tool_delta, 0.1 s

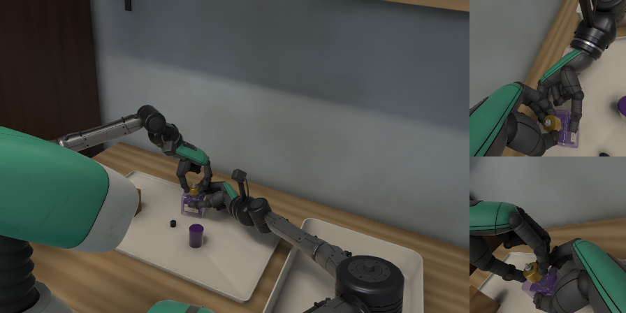R -50 585 814, -89 42 19, 21 0 98, 34, tips 15 21 124, 24 70 125, 6 70 126, -10 43 56, -22 42 51. L -59 552 814, -1 100 -1, -93 -1 -38, 17, tips 15 -30 124, 24 -64 125, 6 -62 125, -10 -41 57, -22 -41 51. Base. Camera 638, 4 48 87, 100 -9 0

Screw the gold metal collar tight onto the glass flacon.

R498500500500500500485t500527493i498487497m500488496r500499501l500500500 L500500501501500539485t500496499i499503499m500503499r500499500l501500500
